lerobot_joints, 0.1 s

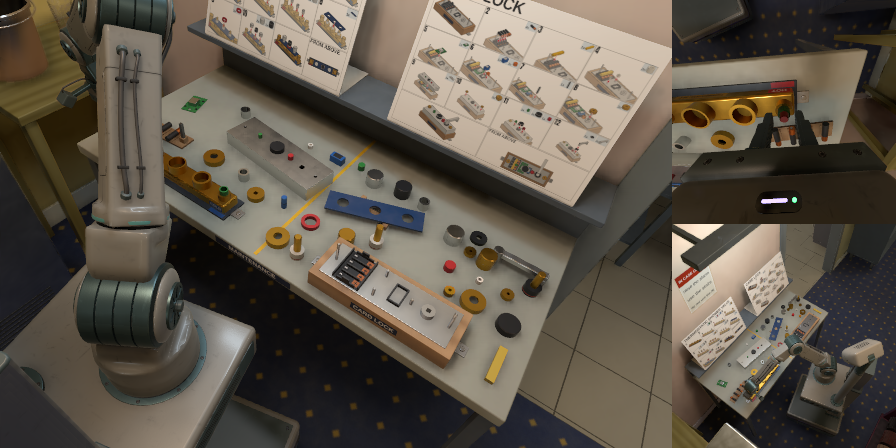R joints -18 36 33 98 -36 51 82, 485 343 72, 16 -4 -99, 23 97 -1, 31. Torso joints 487. Base. Camera -171 -319 745, 65 15 -75, 34 -94 11
{"j1.pos": -18.2, "j2.pos": 36.0, "j3.pos": 33.2, "j4.pos": 98.2, "j5.pos": -35.7, "j6.pos": 51.3, "j7.pos": 81.7, "grip.pos": 28, "t1.pos": 486.9, "forward.pos": 0.0, "left.pos": 0.0, "turn_left.pos": 0.0}

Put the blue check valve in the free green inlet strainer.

{"j1.pos": -15.6, "j2.pos": 32.9, "j3.pos": 34.8, "j4.pos": 98.2, "j5.pos": -32.8, "j6.pos": 53.8, "j7.pos": 78.3, "grip.pos": 28, "t1.pos": 487.0, "forward.pos": 0.0, "left.pos": 0.0, "turn_left.pos": 0.0}
